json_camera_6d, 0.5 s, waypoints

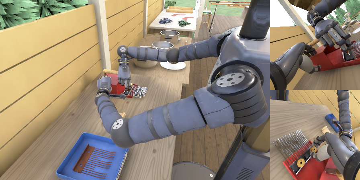R -46 -16 1031, 1 83 55, 10 55 -83, 19, tips 15 29 124, 24 62 125, 6 63 125, -10 43 56, -22 42 51. L -158 -23 1014, -5 16 99, 4 99 -15, 48, tips 15 -15 124, 21 -78 125, 4 -78 125, -13 -79 122, -28 -81 110. Base. Camera 628, 0 -82 -57
{"right": {"position": [-0.046, -0.016, 1.031], "rotation": [0.995, -0.063, 0.082, 0.103, 0.551, -0.828], "gripper": 0.019, "thumb": [0.015, 0.029, 0.124], "index": [0.024, 0.062, 0.125], "middle": [0.006, 0.063, 0.125], "ring": [-0.010, 0.043, 0.056], "little": [-0.022, 0.042, 0.051]}, "left": {"position": [-0.158, -0.023, 1.014], "rotation": [0.998, -0.032, 0.057, 0.040, 0.987, -0.154], "gripper": 0.048, "thumb": [0.015, -0.015, 0.124], "index": [0.021, -0.078, 0.125], "middle": [0.004, -0.078, 0.125], "ring": [-0.013, -0.079, 0.122], "little": [-0.028, -0.081, 0.110]}, "base": [0.000, 0.000, 0.000]}

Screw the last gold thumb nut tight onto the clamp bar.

{"right": {"position": [-0.046, -0.008, 1.039], "rotation": [0.995, -0.065, 0.080, 0.103, 0.550, -0.829], "gripper": 0.004, "thumb": [0.015, 0.035, 0.123], "index": [0.023, 0.058, 0.124], "middle": [0.006, 0.060, 0.124], "ring": [-0.010, 0.042, 0.056], "little": [-0.022, 0.042, 0.051]}, "left": {"position": [-0.159, -0.010, 1.023], "rotation": [0.998, -0.041, 0.054, 0.051, 0.980, -0.190], "gripper": 0.033, "thumb": [0.015, -0.015, 0.124], "index": [0.021, -0.076, 0.125], "middle": [0.004, -0.059, 0.120], "ring": [-0.013, -0.079, 0.122], "little": [-0.028, -0.081, 0.110]}, "base": [0.000, 0.000, 0.000]}
